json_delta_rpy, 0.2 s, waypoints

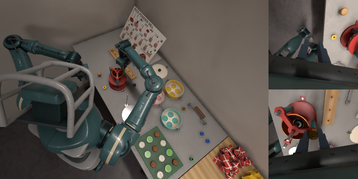R 516 12 188, 0 -1 -100, 97 -23 0, 25. L 301 202 181, 0 0 -100, 71 -70 0, 25. Base. Camera 9 -249 1020, 42 13 -90, 46 -88 9

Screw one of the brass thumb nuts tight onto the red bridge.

{"right": {"position": {"x": 1.4, "y": -1.5, "z": 0.0}, "rotation": {"roll": -0.4, "pitch": -0.6, "yaw": 9.5}, "grip": 0.36}, "left": {"position": {"x": 0.0, "y": -0.1, "z": 0.0}, "rotation": {"roll": 0.0, "pitch": -0.1, "yaw": 0.0}}, "base": {"forward": 0.0, "left": 0.1, "turn_left": 0.0}}
